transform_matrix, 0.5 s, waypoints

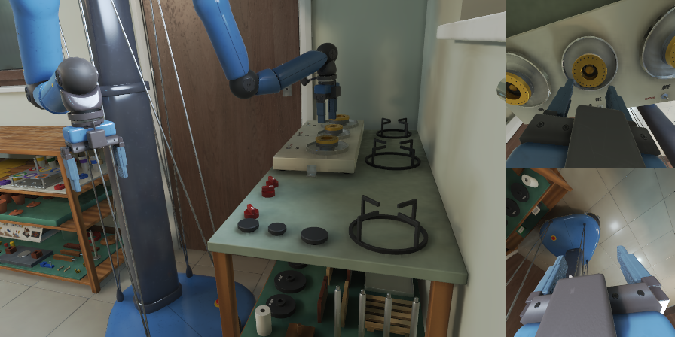R 215 -220 129, 0 0 -100, 0 -100 0, 94. L 230 606 118, 0 1 -100, 6 -100 -1, 61. Base. Camera 1010 -464 384, -71 63 -32, 68 73 -7
right matrix: 1.000 0.000 0.000 0.215 0.000 -1.000 -0.001 -0.220 0.000 0.001 -1.000 0.129; gripper: 0.094
left matrix: 0.998 0.060 -0.001 0.230 0.060 -0.998 0.006 0.606 0.000 -0.006 -1.000 0.118; gripper: 0.061
base: 0.000 0.000 0.000

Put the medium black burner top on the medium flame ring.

right matrix: 1.000 0.000 0.000 0.215 0.000 -1.000 0.000 -0.220 0.000 0.000 -1.000 0.129
left matrix: 1.000 0.017 -0.003 0.302 0.017 -1.000 0.001 0.417 -0.003 -0.001 -1.000 0.117
